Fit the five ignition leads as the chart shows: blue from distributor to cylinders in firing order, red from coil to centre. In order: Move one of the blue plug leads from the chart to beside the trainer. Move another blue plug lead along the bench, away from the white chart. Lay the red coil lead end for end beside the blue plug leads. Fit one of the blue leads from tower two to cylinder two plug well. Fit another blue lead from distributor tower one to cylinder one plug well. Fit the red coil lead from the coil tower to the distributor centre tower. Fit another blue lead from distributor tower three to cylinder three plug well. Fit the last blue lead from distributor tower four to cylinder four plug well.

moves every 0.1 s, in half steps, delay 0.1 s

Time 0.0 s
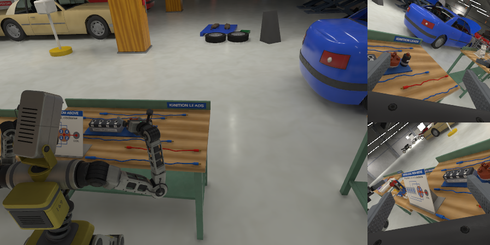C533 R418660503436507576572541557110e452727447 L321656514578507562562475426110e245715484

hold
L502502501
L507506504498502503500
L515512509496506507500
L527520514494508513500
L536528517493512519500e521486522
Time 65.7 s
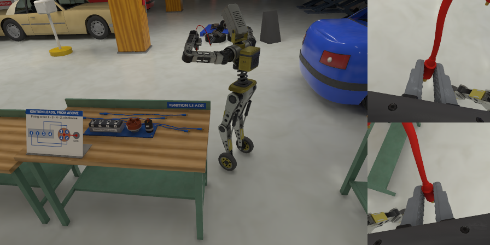C533 R548663843437574478467500594016e651649875 L515663804512575565598500482016e498647700

B574504555
B573504555
B572503554
B571503554
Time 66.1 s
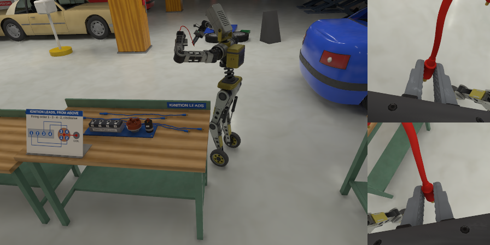C533 R507663849442574467451500587016e603649899 L481663805501575567600500499016e482647701

B570503553
B569504552
B568504551
B567503550
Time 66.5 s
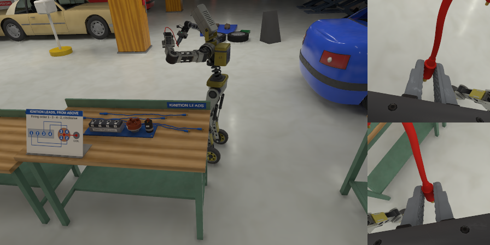C533 R468663849448574458437500578016e554649914 L449663801490575566599500516016e467647698

B565502549
B563502547
B561503546
B559503544
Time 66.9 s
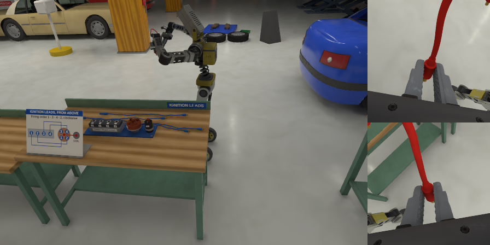C533 R432663844455574451426500568016e506649921 L421663794480575564595500530016e453647694

B556502543
B554502541
B552502539
B550502537
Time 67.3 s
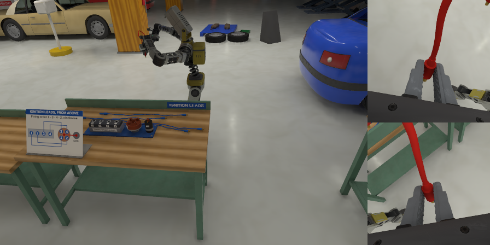C533 R402663834462574445418500557016e465649920 L397663783472575560590500543016e443647689

B548501536
B545501534
B541501531
B538501529
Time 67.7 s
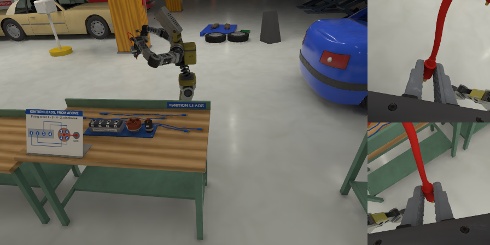C533 R377663823468574441412500548016e430649916 L379664772466575557585499552016e434647683

B536501527
R502500501 B533501525
B530501522
B527500520
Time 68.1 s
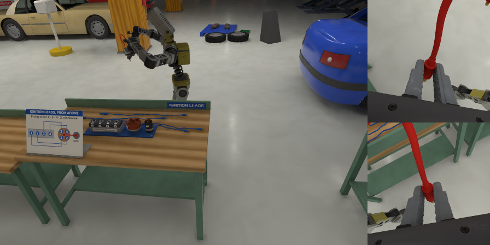C533 R361664814473574439409500541016e404649910 L366664762461575554581499559016e428647678

B523500518
R501500503 L499500502 B520500515
B517500512
B514500510
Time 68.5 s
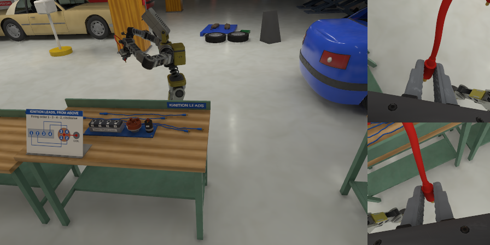C533 R350663807476574437407500536016e388650905 L358663756458575552578500563016e424647675

L502500501 B510500508
B507500505
B503500503
hold
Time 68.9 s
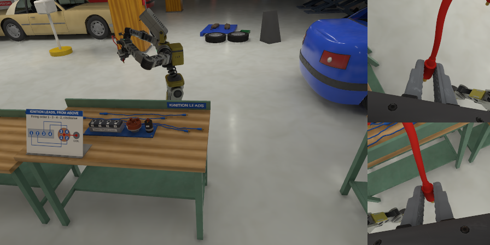C533 R346663804477574437406500534016e380650902 L355664753457575551576499565016e422647673

hold
hold
hold
hold
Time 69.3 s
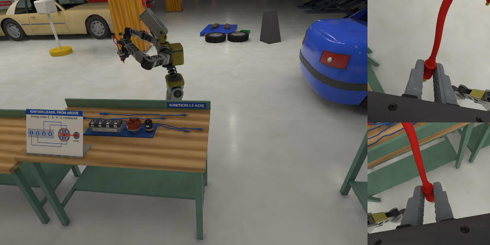C533 R346663804477574437406500534016e380650902 L355664753457575551576500565016e422647673

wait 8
B501500503
B504500511
B508500520
B511500529
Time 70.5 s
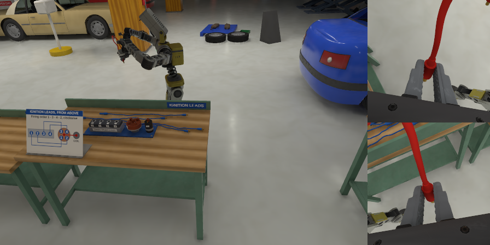C533 R346663803478574437405500533016e378650901 L355663752456575550575500566016e423647673

B514501538
R499500497 L501500498 B517501546
B520501552
B522501559
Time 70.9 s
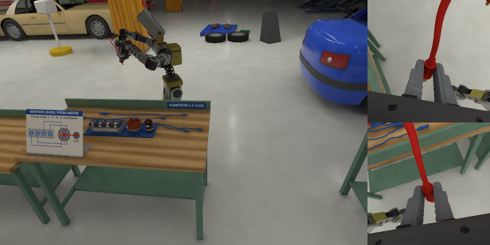C533 R340663789485574434402500522016e361650890 L355663739451575545567500574016e432647669

B525501565
L501500498 B526502570
R501500498 B528502573
B529502576
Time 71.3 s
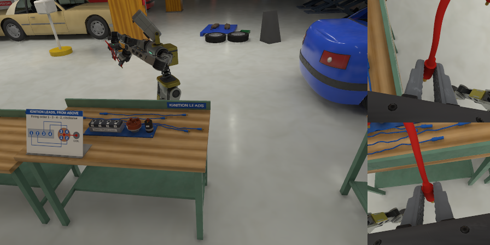C533 R333663763499574433400500502016e334650867 L358663718443575534551500586016e448647664

B529502578
B530502579
B530502579
B529502578
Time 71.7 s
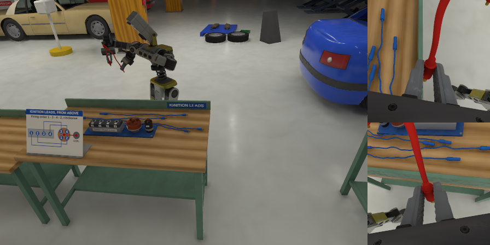C533 R333663731515574435402500478016e308649832 L368663693436575520529500596016e467647662

B528502576
B527502572
B526502568
B524502563
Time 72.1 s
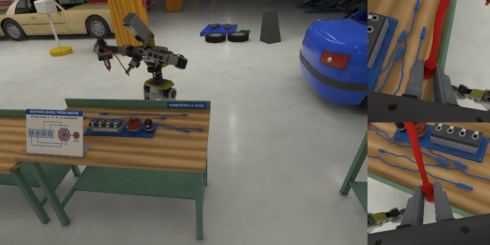C533 R339663701530574440410500456016e292649793 L382663672433575504506500600016e487647665

B521501557
B518501550
B516500542
B513500534
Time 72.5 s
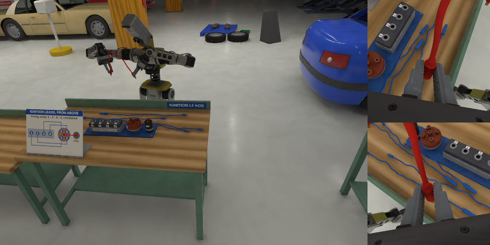C533 R349663679540574446420500440016e286649761 L397664658434575492488499599016e500647671

R497500501 L497500501 B510500526
B507500517
B503500508
R499500502
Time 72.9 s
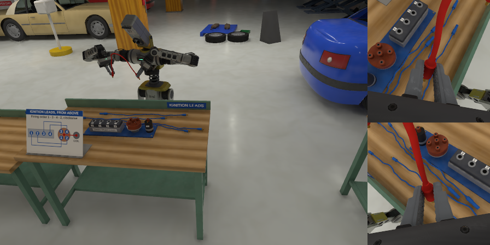C533 R355663669544574450425500434016e285650746 L404664653435575487480499598016e506647674

hold
hold
hold
hold
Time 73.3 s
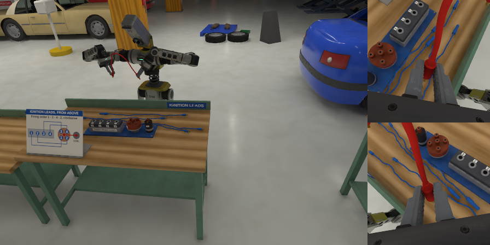C533 R355663669545574450425500434016e285650746 L404663653435575487479500598016e506647674

hold
hold
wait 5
R499526497506492513500 L522526499501504487500
R499550495512486526500 L543550498501508475500
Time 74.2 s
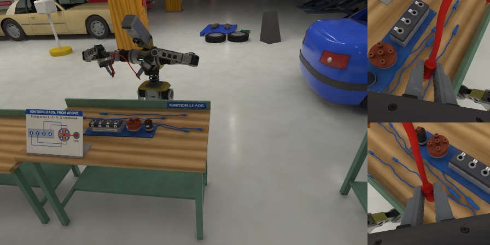C533 R355663669545574450425500434016e285650746 L404663653435575487479500598016e506647674

R500560493515484530500 L549558497502508471500
R500558496515484530500 L550558498500508469500
R498558496515484530500 L549558500500508469500
R496558495515484530500 L550558498500508469500
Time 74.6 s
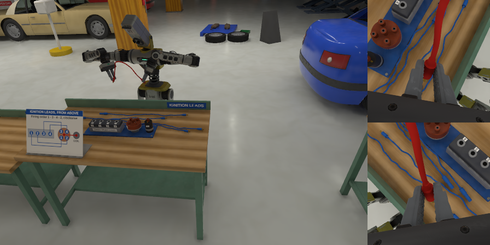C533 R355676668533587463435493425016e288649737 L414675653451587490486503599016e508649675

R497556493515484530500 L550558498502508471500
R497556493515484530500 L550556498502508471500
R497556493515484530500 L550556498500508469500
R496554495515484530500e530494458 L549554497500508469500
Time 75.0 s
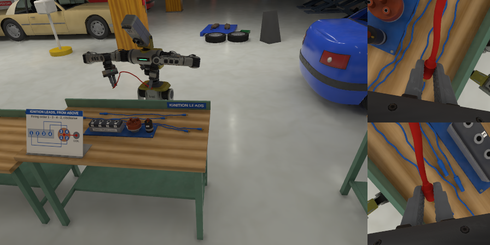C533 R354688667515596477447488416016e293649728 L426688652471596494493504600016e509651675

R496554495515484530500 L549554497502508471500
R497552493515484530500 L550554498502508471500
R497554493516484528500 L551554496500508469500e495500497
R497554493516484528500 L551552496500508469500e493500496
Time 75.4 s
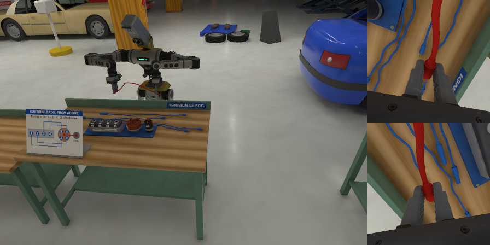C533 R353701666495599489461488409016e301649718 L437701652494600495500505600016e509653675

R497552493515484530500 L549550497500508469500
R497552493515482530500 L549552497502508471500
R495552492513484529500 L549554497502510471500
R495554492512484526500 L549554497501508472500
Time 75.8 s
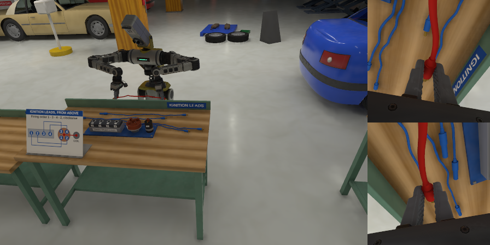C533 R352713664473596499475492403016e310652709 L448713651517599496507503600016e508654674

R497556493512486523500 L543556498499506474500
R497560493510488522500 L539558498499506478500
R498564496508490517500 L529566499500506484500
R498570496507492511500 L520572498500504488500
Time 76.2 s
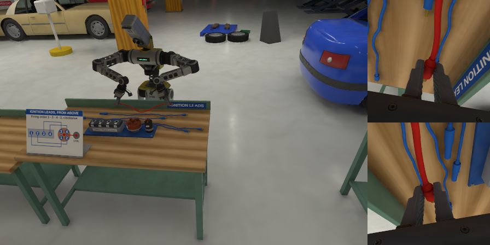C533 R351726662455589504487498401016e320657702 L458725650536593495513501599016e506659672

R497576498 L510576499
R497576501 L504576500
R497564501 L503564499
R497550501 L503550499
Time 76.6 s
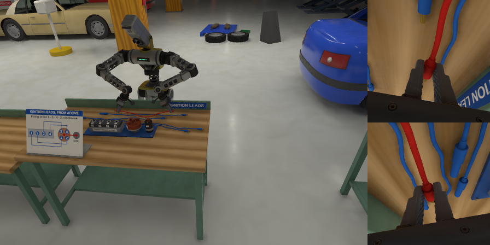C533 R350742662450587505490500400016e325666699 L461742650541591494515500599016e503665670

R497540501 L503540499
R499534502500500500510 L503534499499500502510e495504497
R500520500500500500506 L502520501500500500506e495502497
hold
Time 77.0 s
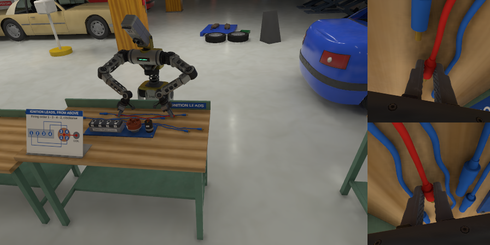C533 R350752662450587505490500400016e327672699 L462752650540591494515500599026e501669670

L500500500
hold
hold
hold
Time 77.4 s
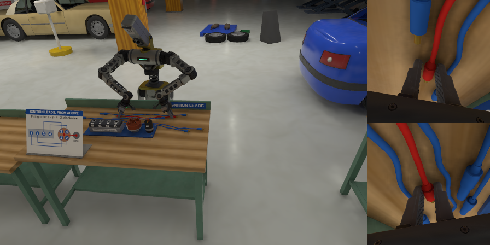C533 R350753662450587505490500400022e327672699 L462753650541591494515500599022e501669670

hold
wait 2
R505472499 L495470501
R513444498 L490442501
R513428498 L491426499
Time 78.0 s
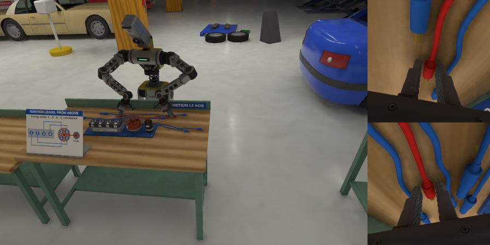C533 R350750662450587505490500400022e327671699 L461750650541591494515500599022e502668670

R505428496500502500505 L497426493500502500505
R493446489499506502500 L510442468499506497500
R484468481501508503511 L523466444500510493507
R477486472502510501500 L531484423499512490500
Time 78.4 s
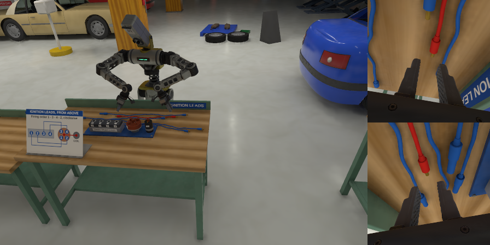C533 R351736661450587505488499401027e325663699 L461735647541591492517500599027e504662671

R476494467502514501506 L532494412497514489506
R474500466501514503500 L534498409495516490500
R474502466499512502505 L536500407495518490505e482490487
R473506467499510502500 L536504407496516491500
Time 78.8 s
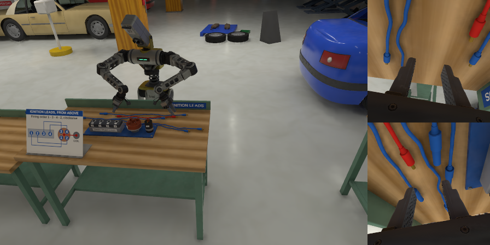C533 R346734654450586511479500402040e327663698 L468733628547587486527500596040e502661669

R473508467500510500500 L533510408496514491500
R474514466 L534522413498512492500
R478516468499502502500 L530526420497510493500
R485512482 L518518450
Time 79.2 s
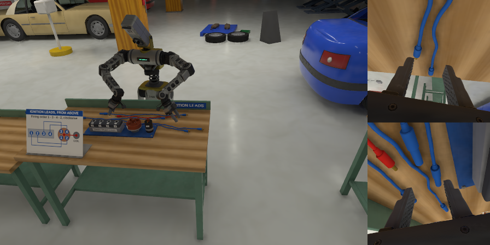C533 R340735646451586515472500404045e331666697 L476735608551584480537499593045e496662666

R496504495
hold
hold
hold
